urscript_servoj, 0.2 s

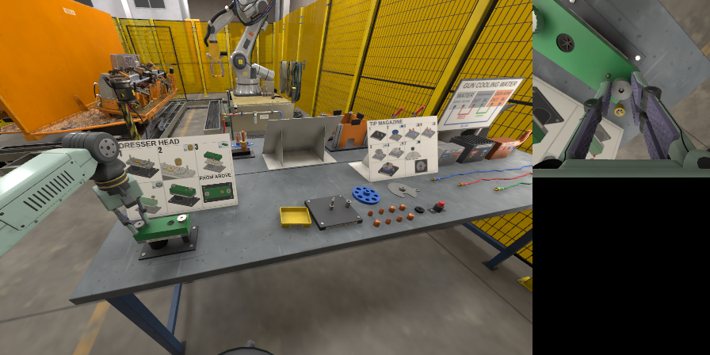R joints -76 105 81 92 75 98 126, 692 254 116, 0 0 -100, -59 81 0, 25. Torso joints 606. Base. Camera 241 -23 533, 79 -22 -57, -26 -96 0
servoj([-1.3305, 1.8351, 1.4203, 1.5977, 1.3028, 1.7083, 2.2040])
rq_move(202)
set_torso([0.606])
set_base([0.000, 0.000, 0.0000])

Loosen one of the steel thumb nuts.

servoj([-1.3350, 1.8786, 1.4618, 1.5963, 1.2617, 1.6681, 1.6668])
rq_move(215)
set_base([0.000, 0.000, 0.0001])
